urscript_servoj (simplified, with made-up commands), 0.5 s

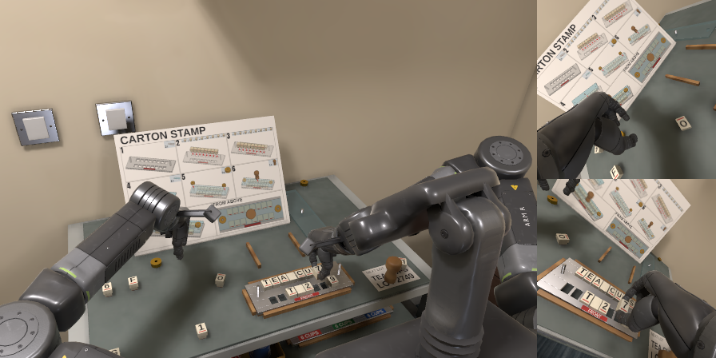R joints 125 29 -105 129 68 -83 104, 435 -56 72, 5 -1 -100, 100 -2 5, 9, tips 15 29 124, 16 62 126, 6 45 63, -10 42 56, -22 42 51. L joints 114 53 -96 100 83 -59 26, 582 216 95, 4 0 -100, -92 40 -4, 16, tips 15 -25 125, 15 -69 126, 7 -43 74, -10 -40 66, -21 -39 59. Torso joints 186. Base. Camera -158 330 723, 78 -34 -52, -38 -93 4
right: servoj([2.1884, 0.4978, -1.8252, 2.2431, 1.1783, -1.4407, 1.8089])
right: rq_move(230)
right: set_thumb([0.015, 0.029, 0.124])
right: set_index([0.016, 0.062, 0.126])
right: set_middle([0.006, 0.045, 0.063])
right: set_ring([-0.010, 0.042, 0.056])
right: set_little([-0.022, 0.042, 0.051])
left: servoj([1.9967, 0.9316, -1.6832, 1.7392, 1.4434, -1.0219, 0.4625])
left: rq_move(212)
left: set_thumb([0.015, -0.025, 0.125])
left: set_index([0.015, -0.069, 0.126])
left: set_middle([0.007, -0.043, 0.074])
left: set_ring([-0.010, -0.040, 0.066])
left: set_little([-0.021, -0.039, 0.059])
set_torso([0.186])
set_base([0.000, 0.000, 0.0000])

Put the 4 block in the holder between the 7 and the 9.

right: servoj([2.1426, 0.4713, -1.8503, 2.2679, 1.1199, -1.4351, 1.8649])
right: rq_move(255)
right: set_thumb([0.016, 0.041, 0.121])
right: set_index([0.017, 0.051, 0.122])
right: set_ring([-0.011, 0.042, 0.057])
left: servoj([1.8683, 0.8794, -1.5952, 1.1232, 1.8564, -1.0343, -0.3894])
left: set_index([0.015, -0.068, 0.126])
left: set_middle([0.006, -0.043, 0.074])
left: set_little([-0.021, -0.040, 0.059])
set_torso([0.187])
set_base([0.000, 0.000, -0.0001])
